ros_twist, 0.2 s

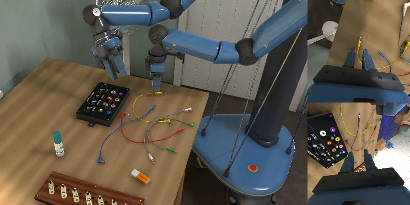R 664 -113 153, -9 63 -77, -59 59 56, 32. L 501 -113 46, 0 0 -100, 53 85 0, 24. Camera 1107 792 867, -42 -64 -64, -85 53 3

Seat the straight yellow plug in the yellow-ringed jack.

right_twist: {linear: {x: 0.001, y: 0.000, z: -0.002}, angular: {x: 0.00, y: 0.00, z: 0.00}}
right_gripper: {position: 0.032}
left_twist: {linear: {x: 0.000, y: 0.000, z: 0.000}, angular: {x: 0.00, y: 0.00, z: 0.00}}
left_gripper: {position: 0.024}
